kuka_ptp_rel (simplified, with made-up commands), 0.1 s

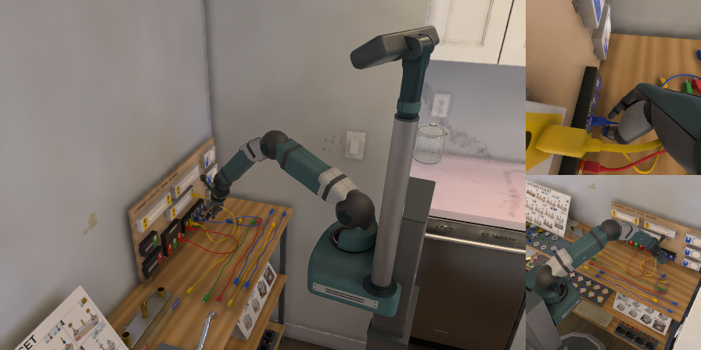R joints 20 64 72 21 97, 728 -203 904, 54 44 -71, -13 -79 -59, 8, tips 15 31 124, 16 63 125, 7 44 69. Torso joints 752. Camera -151 1131 1940, 36 -81 -47, -91 -41 0

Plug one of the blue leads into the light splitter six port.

PTP_REL {A1 0.68, A2 -1.88, A3 2.46, A4 -0.82, A5 -0.64}
GRIP(17.9)
SET_index({index_x -0.1, index_y -1.1, index_z 0.2})
SET_middle({middle_x 0.0, middle_y -0.4, middle_z 1.5})
